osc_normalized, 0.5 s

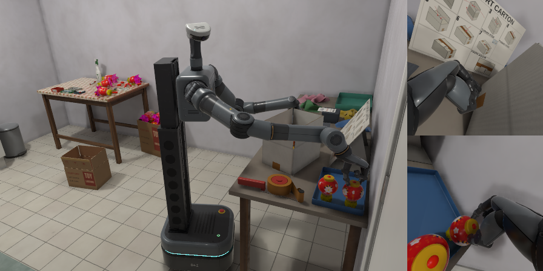R 753 -456 122, 3 -17 -99, 99 10 2, 21, tips 14 18 123, 25 69 125, 6 43 69, -13 40 61. L 662 103 95, -21 -88 -43, -97 12 23, 0, tips 23 -44 81, 24 -47 124, 6 -44 75, -13 -41 67. Base. Camera 325 -1570 820, -15 90 -40, 99 14 -5

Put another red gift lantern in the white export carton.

[-0.004, -0.001, 0.033, 0.000, 0.000, 0.000, 0.86, 0.007, 0.004, 0.000, 0.000, 0.000, 0.000, 0.000, 0.001, -0.026, 0.000, 0.006, -0.023, 0.000, 0.000, 0.000, 0.000, 0.000, 0.000, 1.00, 0.000, 0.000, 0.000, 0.000, 0.000, 0.000, 0.000, 0.000, 0.000, 0.000, 0.000, 0.000, 0.000, 0.000, 0.000]
